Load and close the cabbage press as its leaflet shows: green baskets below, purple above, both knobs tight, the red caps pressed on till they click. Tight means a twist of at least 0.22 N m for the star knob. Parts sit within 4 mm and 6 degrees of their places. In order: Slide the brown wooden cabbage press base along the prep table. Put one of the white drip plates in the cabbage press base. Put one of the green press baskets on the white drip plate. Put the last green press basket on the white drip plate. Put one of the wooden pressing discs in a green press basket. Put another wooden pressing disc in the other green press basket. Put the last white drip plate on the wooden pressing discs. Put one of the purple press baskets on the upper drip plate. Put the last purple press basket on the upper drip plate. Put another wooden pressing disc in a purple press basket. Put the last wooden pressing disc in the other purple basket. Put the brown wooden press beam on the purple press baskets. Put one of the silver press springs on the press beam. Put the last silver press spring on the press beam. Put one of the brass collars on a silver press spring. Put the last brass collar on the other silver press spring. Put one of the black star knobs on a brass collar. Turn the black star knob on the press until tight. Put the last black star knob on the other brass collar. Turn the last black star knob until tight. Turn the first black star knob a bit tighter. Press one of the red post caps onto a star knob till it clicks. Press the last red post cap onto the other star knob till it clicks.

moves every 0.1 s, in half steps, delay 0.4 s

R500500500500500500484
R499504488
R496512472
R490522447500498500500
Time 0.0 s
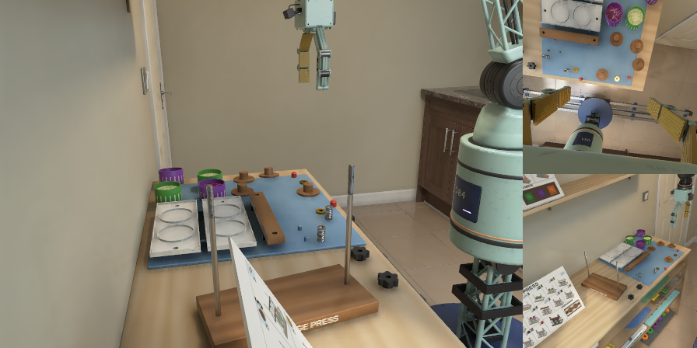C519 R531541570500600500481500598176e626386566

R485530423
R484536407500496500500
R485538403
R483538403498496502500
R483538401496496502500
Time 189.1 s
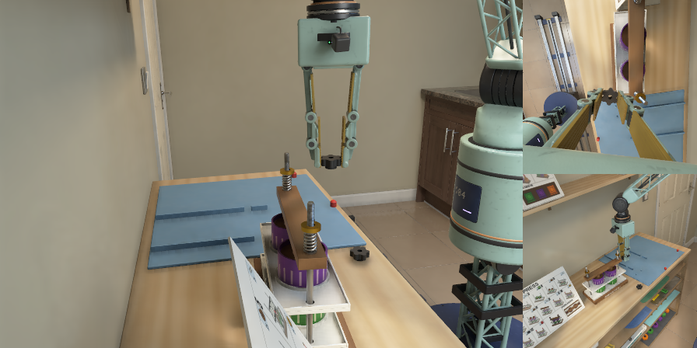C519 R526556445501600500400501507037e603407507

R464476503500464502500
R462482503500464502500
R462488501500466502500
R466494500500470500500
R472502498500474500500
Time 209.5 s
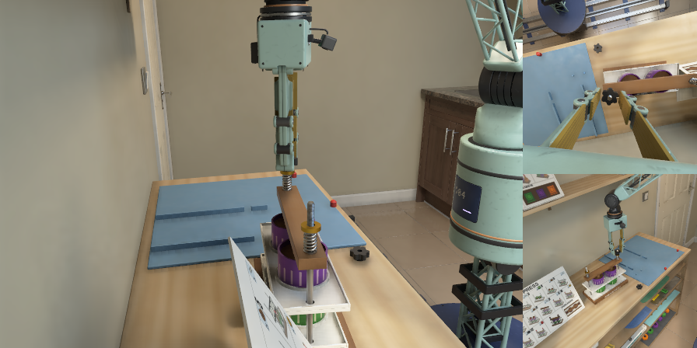C519 R507557447500600500483500401048e591414506

hold
hold
R500500500500504500500
R500500500500524500500
R500500500500550500500
R500500500500568500500
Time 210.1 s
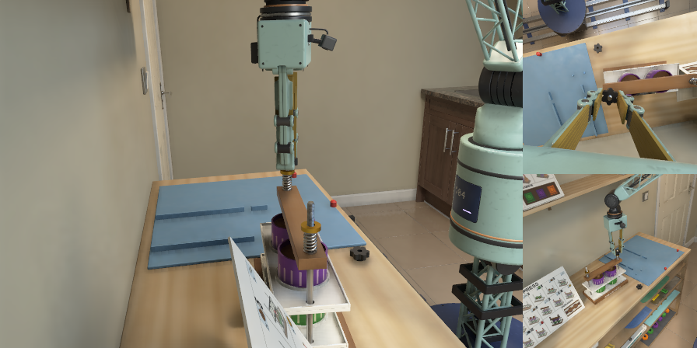C519 R507557447500600500483500401037e591414506

R500500500500574500500
R500500500500576500500
R500500500500578500500
R500500500500578500500
R500500500500578500500
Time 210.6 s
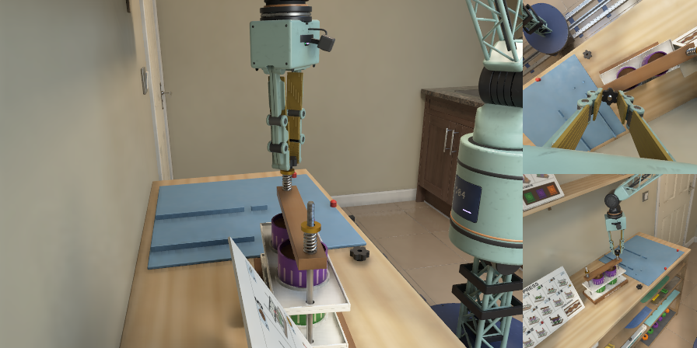C519 R507557447500600500444500417037e591414506

R500500500500578500500
R500500500500578500500
R500500500500576500500
R500500500500576500500
R500500500500578500500
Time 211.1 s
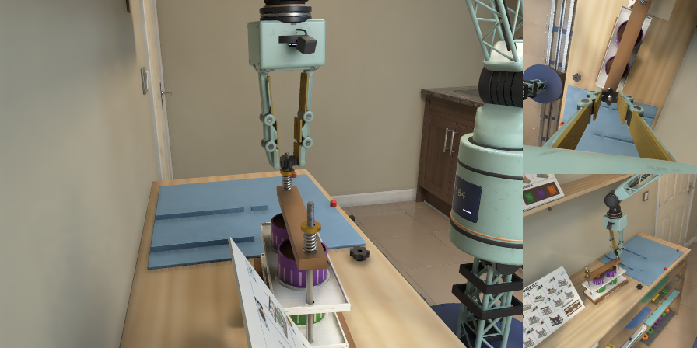C519 R507557447500600500402500478037e591414506

R500500500500578502500
R500500500500578502500
R500500500500578500500
R500500500500578500500
R500500500500576500500
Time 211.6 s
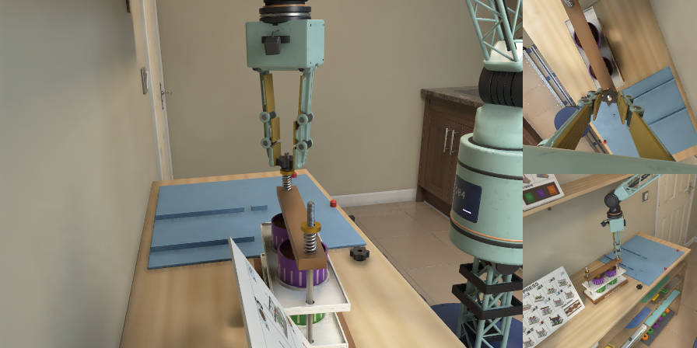C519 R507557447500600500414500551037e591415506

R500500500500578500500
R500500500500578500500
R500500500500578500500
R500500500500578500500
R500500500500576500500
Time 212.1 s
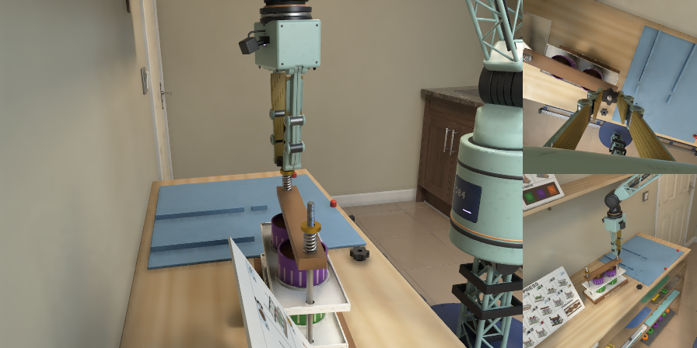C519 R507557447500600500473500596037e591414506

R500500500500578500500
R500500500500578500500
R500500500500578500500
R500500500500578500500
R500500500500578500500
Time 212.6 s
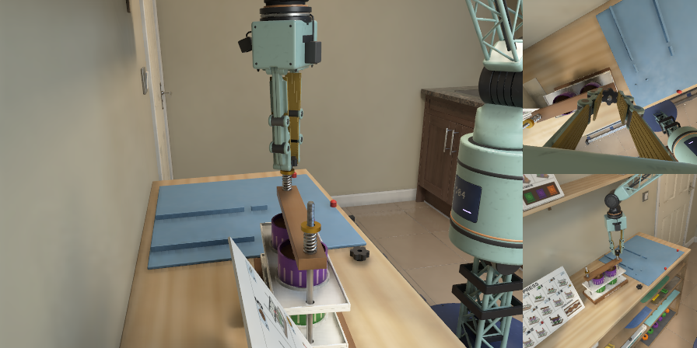C519 R507557447500600500547500588037e591414506

R500500500500578500500
R500500500500578500500
R500500500500578500500
R500500500500578500500
R500500500500576500500
